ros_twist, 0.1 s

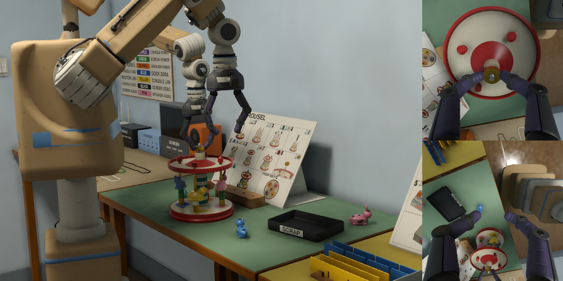R 370 -108 1111, 0 0 -100, -100 4 0, 37, tips 0 -27 145, 0 27 146. L 388 264 999, 1 0 -100, -100 -8 -1, 23, tips 0 19 145, 0 -21 146. Base. Camera -39 -1503 1356, 25 95 -18, 96 -26 -3

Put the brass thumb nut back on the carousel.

right_twist: {linear: {x: 0.000, y: 0.000, z: 0.000}, angular: {x: 0.00, y: 0.00, z: 0.00}}
right_gripper: {position: 0.038}
right_thumb: {thumb_x: 0.000, thumb_y: 0.000, thumb_z: 0.000}
right_index: {index_x: 0.000, index_y: 0.000, index_z: 0.000}
left_twist: {linear: {x: 0.000, y: 0.000, z: 0.000}, angular: {x: 0.00, y: 0.00, z: -1.75}}
left_gripper: {position: 0.008}
left_thumb: {thumb_x: 0.000, thumb_y: 0.000, thumb_z: 0.000}
left_index: {index_x: 0.000, index_y: 0.000, index_z: 0.000}
cmd_vel: {linear: {x: 0.000, y: 0.000}, angular: {z: 0.00}}
